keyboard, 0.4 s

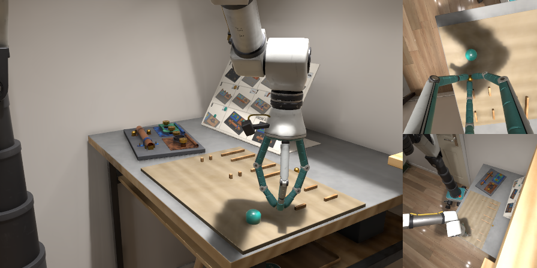R 159 367 708, 0 100 0, 13 0 99, 9, tips 0 -10 198, 10 6 199, -10 5 199. Base. Camera 406, 0 29 96, 100 1 0

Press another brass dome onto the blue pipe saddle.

> a58 r23 w72 q10 x9 thumb 0 2 0 index -1 -1 -1 middle 2 0 -1
